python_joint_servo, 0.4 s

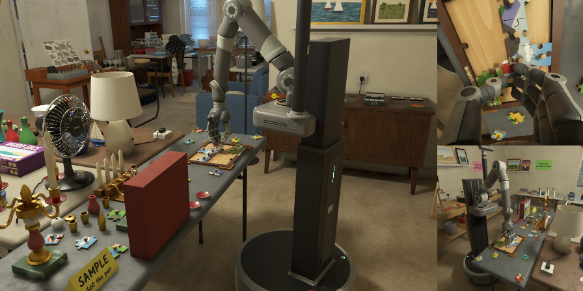R joints -16 35 -14 131 24 19 -32, 453 22 78, 1 0 -100, 100 6 1, 9, tips 0 -17 175, 30 15 178, 0 15 178, -30 13 177. Torso joints 779. Base. Camera -743 1473 722, 60 -72 -34, -77 -63 -2
arm.servo_j([-0.283, 0.610, -0.246, 2.281, 0.424, 0.336, -0.553])
arm.gripper.move(0.009)
arm.move_thumb(0.000, -0.017, 0.175)
arm.move_index(0.030, 0.015, 0.178)
arm.move_middle(0.000, 0.015, 0.178)
arm.move_ring(-0.030, 0.013, 0.177)
torso.move(0.779)
base.move(0.000, 0.000, 0.000)

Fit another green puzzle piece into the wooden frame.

arm.servo_j([-0.267, 0.641, -0.173, 2.335, 0.500, 0.236, -0.522])
arm.gripper.move(0.000)
arm.move_thumb(0.000, -0.015, 0.175)
arm.move_middle(0.000, 0.013, 0.177)
